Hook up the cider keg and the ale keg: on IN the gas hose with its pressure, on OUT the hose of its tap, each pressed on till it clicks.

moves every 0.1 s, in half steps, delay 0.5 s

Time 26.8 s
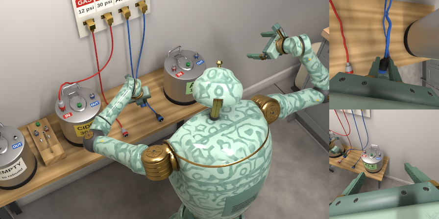C552 R601781556443556560556473578110e673810513 L477861542516591539596477515024e432823458

L446454482536506506500
L448452482535506508500
L450452482535506508500
L450452480535504508500
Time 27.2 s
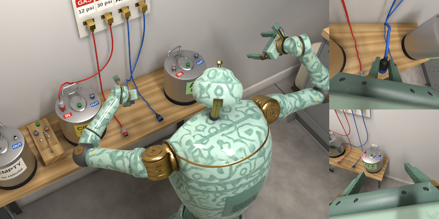C552 R601781556443556560556473578110e673810513 L464850539515579560598479503024e425822442

L450452480535504508500
L452452480535504508500
L458456481533502508500
L466462482529502507500
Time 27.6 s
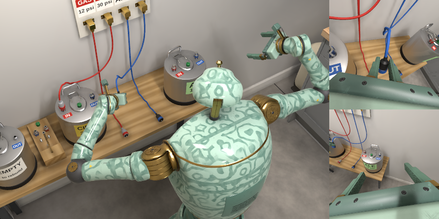C552 R601781556443556560556473578110e673810513 L452840535515560578599485493024e422822424

L475472487521502506500
L483482492514500504500
L491490495
L498496498502500500500
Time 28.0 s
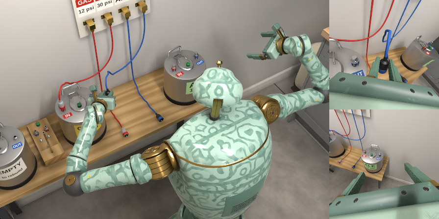C552 R601781556443556560556473578110e673810513 L441830531515539591599494487024e422818410

hold
hold
hold
hold
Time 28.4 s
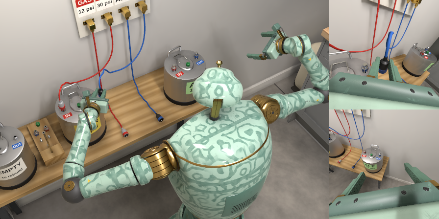C552 R601781556443556560556473578110e673810513 L435823528514524596599500485024e423815403

L502498500
hold
L502500498
L502500498
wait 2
L487500511
L469502521
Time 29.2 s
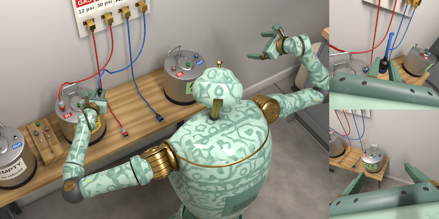C552 R601781556443556560556473578110e673810513 L434823528514523596599501486024e423815403

L452504531
L446506536500500502500
L456516529
L474522515
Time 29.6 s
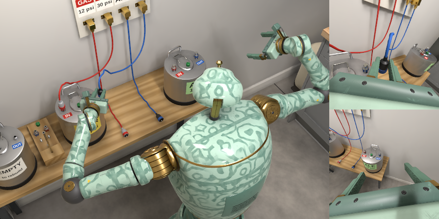C552 R601781556443556560556473578110e673810513 L434823528514523596599501485024e423815402

L487524505
L496522500
L500522500
L502522500
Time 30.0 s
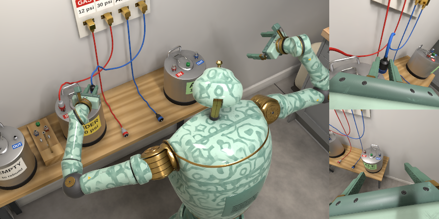C552 R601781556443556560556473578110e673810513 L424825535515524596599501485024e422819409

L502524498496500502500
L500526500494500501500
L500536500490500501500
L500544500488500499500
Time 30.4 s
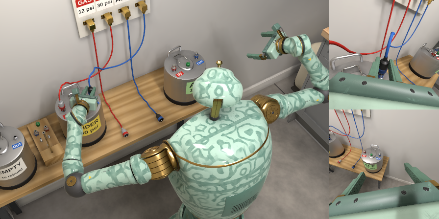C552 R601781556443556560556473578110e673810513 L422830536514524596599501485024e423822412

L500544500486500498500
hold
hold
hold
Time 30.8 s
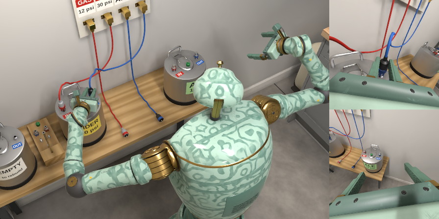C552 R601781555443555560556473578110e673810513 L422832536513524596599503486024e424823412

L502524500494502499500
L502512500496502500500
L502502500498502498500
L502494500502502498500
L502492500
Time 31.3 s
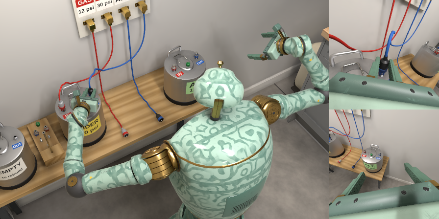C552 R601781555443555560556473578110e673810513 L422833536513525596599502486024e423823412

L502490500
hold
hold
R508518501496498502497 L502490500502500500520
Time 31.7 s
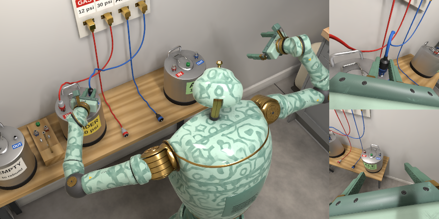C552 R601781556443556560556473578110e673810513 L422833536514524596599502486024e423823412

R514540502489496505490
R517564506483496508500
R513582510479496510492
R505594513477494509500
R494600513477494509493 L500500496
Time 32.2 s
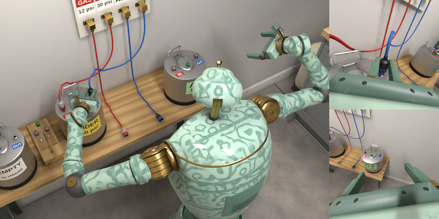C552 R601781556443556560556473578110e673810513 L422833536514524596599501485024e423823412

R480602514477496507500 L498494486
R468598513477498505493 L495486471
R458592511477498505500 L493476453
R450588512479500506493 L493470439
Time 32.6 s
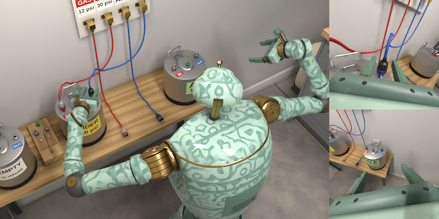C552 R604794557438559552555485582092e673821505 L422832537514524596599502485044e423823412

R442584512479500504500 L493466435
R435580509480500502493 L493468441
R427572504480502500500 L495478455
R420564499480502498495 L497486472
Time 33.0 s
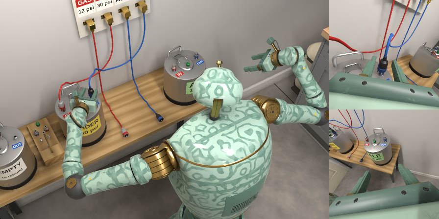C552 R600817560433563539552504585078e671830497 L421830533514524596599502485044e423821409

R415552488478502496500 L498492486
R414540478479502494496
R434522478483502492500e487418581 L500498500
R458508481489504491500e489424561
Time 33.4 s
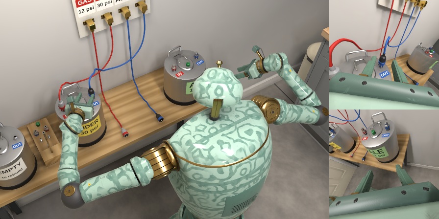C552 R587837563430566527551519584064e670832500 L420823520514524596599502486044e424811396

R472502485493504491500e481466544
R473500487493502493500
R469500486493502493500
R462502484491502489497e443566538
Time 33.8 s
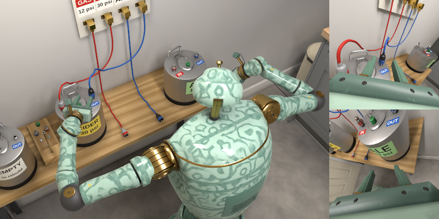C552 R568849560432572517553531579055e667823516 L419822516514524596599502485044e425806392

R440504475488504483500e403578559
R419508469487506474500
R409514470487508470500
R406518473487510468500
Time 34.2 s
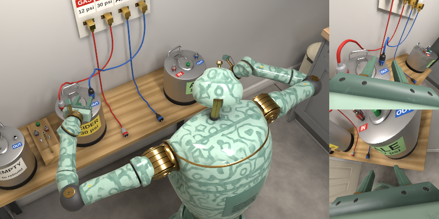C552 R560851556437577512556534575055e663816527 L419822516514524596599501485044e425807392

R408524478488510466500e350484560
R410530480490508467500e360462547
R409534484490508467500e366454531
R411538488487508468500e369454515
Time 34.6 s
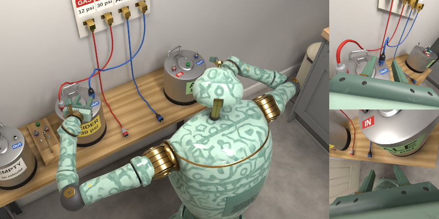C552 R547853551448585507563533570052e643831540 L419822516514524596599501485044e425807392

R413542490487510468500e371464498
R417546491487510470500
R426548492487508472500
R440548495487506476500
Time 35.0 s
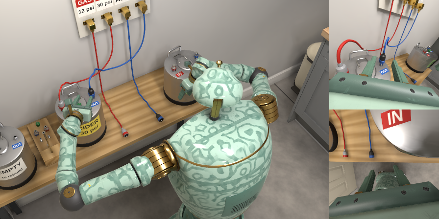C552 R526859546471596501575522563052e610828554 L419822516514524596599501485044e425807392

R462542498490502485500
R482532500493500493500
R494518499
R498506498498500502500
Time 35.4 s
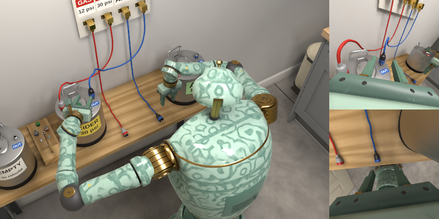C552 R506868544496600493583507556052e580820553 L419822516514524596599501485044e425807392

hold
hold
R502512500496502498500
R502526498491502495500
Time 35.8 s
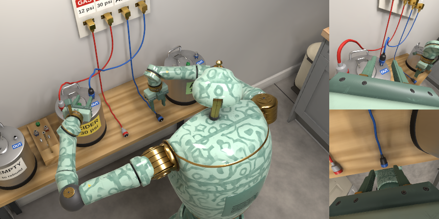C552 R497877544510598486584499554052e564820546 L419822516514524596599501485044e425807392

R502540496487502492500
R503550494485502490500
R502554496487502492500
R502552496491500495500
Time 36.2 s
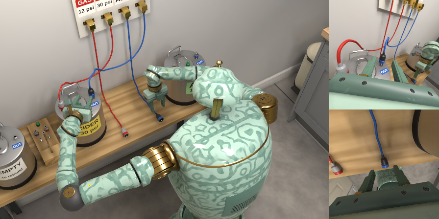C552 R497878543510598485584500554052e564820546 L419822516514524596599501485044e425807392

R502540498
R500526498
R500512500
hold
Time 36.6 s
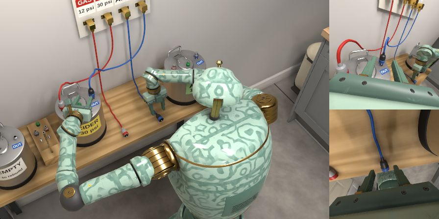C552 R497887543515596476585500552052e559823542 L419822516514524596599501485044e425807392

hold
R500498500500502500460
R500498500500502500460
R500498500500500500460
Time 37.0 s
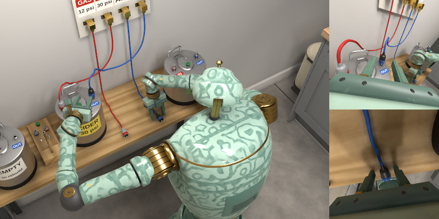C552 R498896542518594471585500552052e556827538 L419822516514524596599501485044e425807392

R502498500500500500490
R502498498500500500490
R500500498500500500490
R500500500
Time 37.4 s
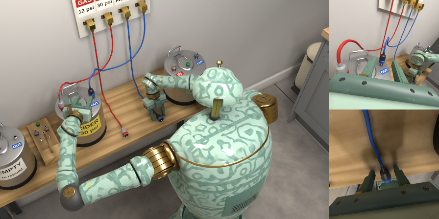C552 R498896542517594471585500552047e555827537 L419822516514524596599501485044e425807392

hold
hold
hold
hold
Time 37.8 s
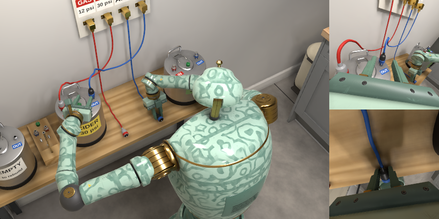C552 R498896542517594471586500552024e556827538 L419822516514524596599501485044e425807392

R504480498502498502500
R508460501505496507500
R514438504511494513500
R522422504514492520500e573488552
R529416507517490524500e581486549
R531416510519488526500
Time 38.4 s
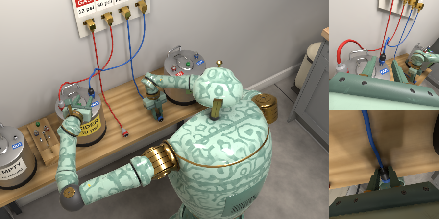C552 R498896542517594471586500552024e555827537 L419822516514524596599501485044e425807392

R531418510519488528500
R531424510519488528500
R531426514521488529500
R531428514521488527500
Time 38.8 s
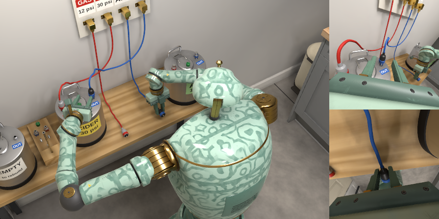C552 R500884543509598480583504556024e567824547 L419822516514524596599501485044e425807392

R533430514519488528500
R532432518519488528500
R534434522521488529500
R536436524521488529500
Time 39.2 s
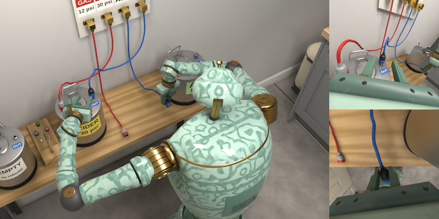C552 R507866545489599495576512564024e585820555 L419822516514524596599501485044e425807392

R537442526519488528500e580506491
R539446531519488528500
R540450539521488529500
R540456541521488529500
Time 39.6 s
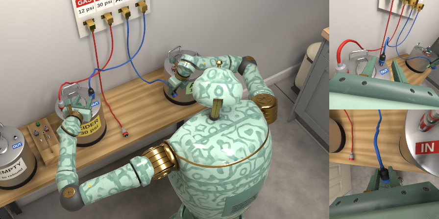C552 R514850549467594508566517573024e601816558 L419822516514524596599501485044e425807392

R539464545521490531500
R541472549521490531500
R540478553523490529500
R538482555523490529500
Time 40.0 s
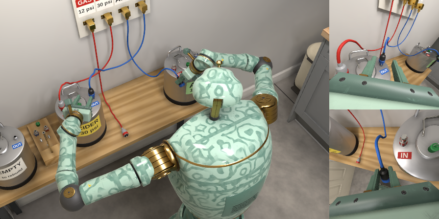C552 R522837555447583518555518581024e618816556 L419822516514524596599501485044e425807392

R538486555523490529500
R538488555523492529500
R537488550523492527500
R533490544521494525500
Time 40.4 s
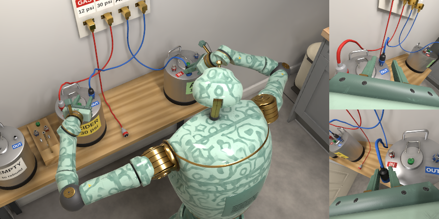C552 R531829566428565525544515588024e638818548 L419822516514524596599501485044e425807392

R524492533514496520500
R516492522509498513500
R507494511
R502498502502500502500
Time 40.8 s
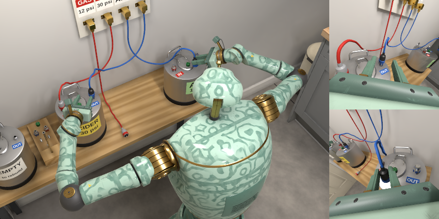C552 R540826578415544529535507593024e653816538 L419822516514524596599501485044e425807392

hold
hold
hold
hold
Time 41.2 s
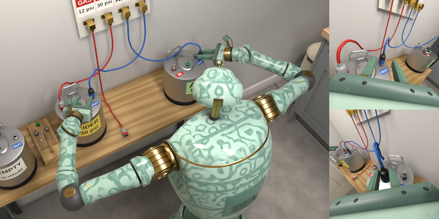C552 R546825585409528530531501595024e659814533 L419822516514524596599501485044e425807392

R500498498
hold
R500498498
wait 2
R498498516
R494500538498500498500
R490502557
R490504567498500498500
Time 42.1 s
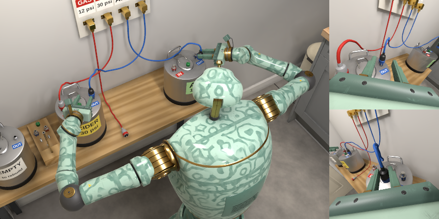C552 R546824586409527530531500595024e659814533 L419822516514524596599501485044e425807392

R492512553498500498500
R494518532498500498500
R498520516
R502522504500502500500
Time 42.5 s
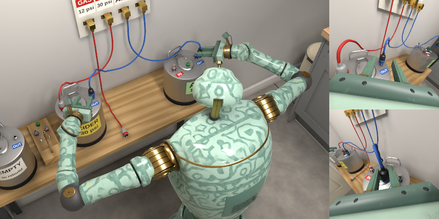C552 R545825591409529529531501595024e656817535 L419822516514524596599501485044e425807392

R500524498
R500522498
R500524500498500496500
R500524500497500494500
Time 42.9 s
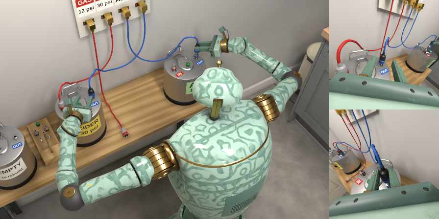C552 R544828601409531528530502595024e648823540 L419822516514524596599501485044e425807392

R502528500497500492500
R502536500495500491500
R502538500495500491500
hold
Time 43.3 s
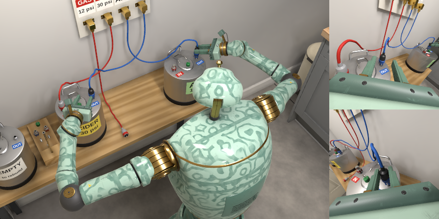C552 R544834602409531529531502595024e648825539 L419822516514524596599501485044e425807392

hold
R502524500494500495500
R502510500496500500500
R502502500496500502500
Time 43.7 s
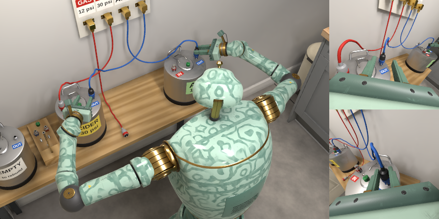C552 R543834602410532529531501595024e647825539 L419821515514523596599501485044e425807392

R502494500498500502500
R502492500498500502500
hold
R502490500
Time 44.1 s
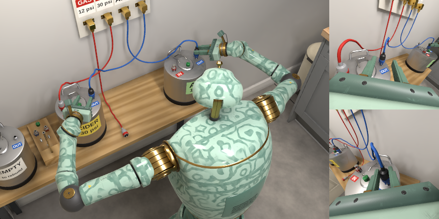C552 R543834602410532530531500595024e647825539 L419822516514524596599501485044e425807392

hold
hold
R502490500500500502520 L508504499494498499500
L518510498486496498500
R502496498498500502500 L528518499478496496500
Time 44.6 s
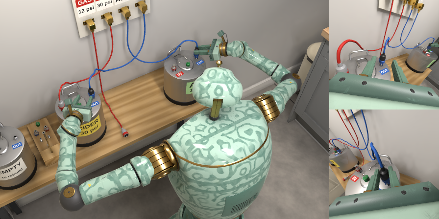C552 R543834602410532529531501595024e648825539 L419822516514524596599501485044e425807392

L536526500470494495500
L540528501466490494500
R502500498 L540528499464488496500
R513494495 L542528499464488496500
R525484491 L544530499464488496500
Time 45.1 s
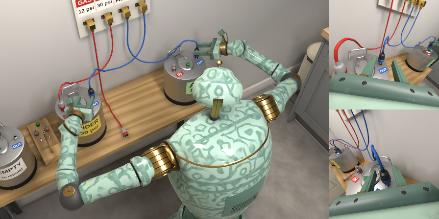C552 R544833602410531529531501595044e648825539 L421822516513528595599500487044e425805392

R540474486 L544532499464488496500
R552464484 L545532497464486496500
R554452482 L542534499464486496500
R550444482 L538538500466486496500
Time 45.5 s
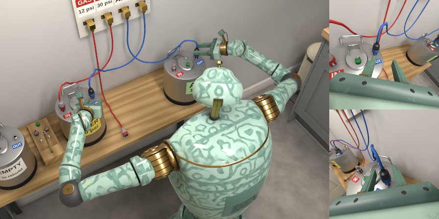C552 R544833602409531529531502595044e648825539 L429829516509550586600494494044e423807397

R540442484 L534540500466486496500
R530444487 L530542501464486496503
R519458492 L528546503464486496500
R513472495 L524548505464486496500
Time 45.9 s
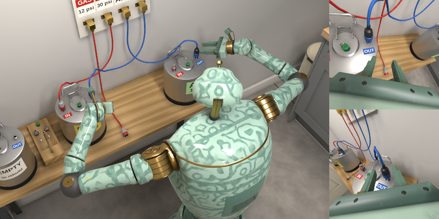C552 R552827599410531529531502595044e655819535 L439836516503571570599491506044e421814409

R506486499 L520548504466486496500
R502496498 L518548504466486498500
L517548506466486498500
L517550508466486496500
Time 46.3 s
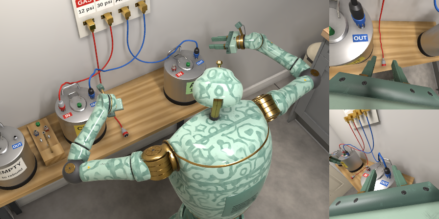C552 R561815596410531529531502595044e663807530 L447844516498587550598491519047e421816425

R500498500 L513554508466486496500
L511556505466488496500
L511556505468490494500
L509556505472490495500
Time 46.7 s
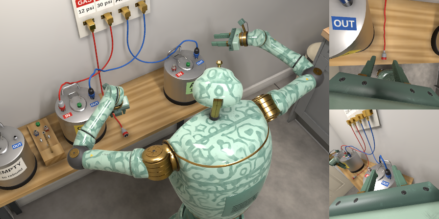C552 R563811595409531529531502595044e664804529 L451855518496597525595496531047e423817440

L506548505480494496500
L502534502488496497500
L500516500494498499500
hold
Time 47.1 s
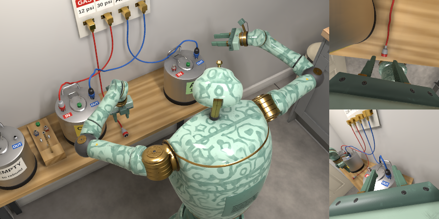C552 R563811596409531529531502595044e664804529 L454867519498600498591503541047e428818454

hold
hold
hold
L498498500
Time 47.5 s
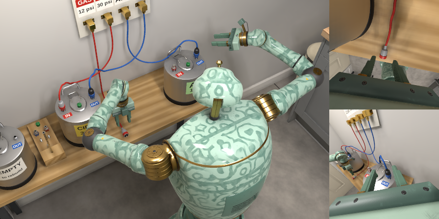C552 R563811596409531529531502595044e664804529 L456878521502598481589507545047e434821461

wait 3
L498508496496500498500
L499518494492500495500
L499532494487498492500
L499542494483496490500
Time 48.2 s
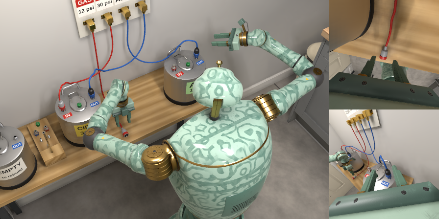C552 R563811596409531529531502595044e664804529 L455878521502598480589507545047e434821462

L499548494485498492500
L501550494491500495500
L500540496496500498500
L500526498
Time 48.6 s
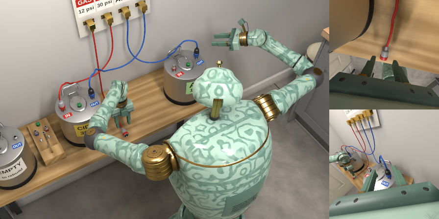C552 R563811595409531529531502595044e664805529 L455881520504597476589507545047e434822462

L500512500
hold
hold
L500498500500500500460
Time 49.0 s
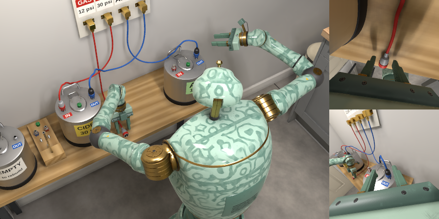C552 R563811596409531529531502595044e664804529 L455892519510594467589507546047e439826466

L500500500500500500460
L500500500500500500474
hold
hold
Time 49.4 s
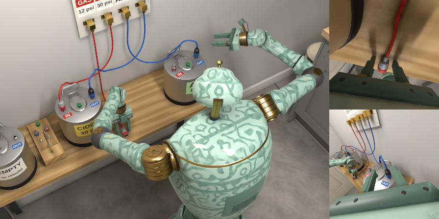C552 R563811596409531529531502595044e664804529 L455895519510594467589507546047e440827467

hold
L506482503504502500500
L513464508510504499500
L522450517518508498500
L532444524525514497500
L539444529528516497500
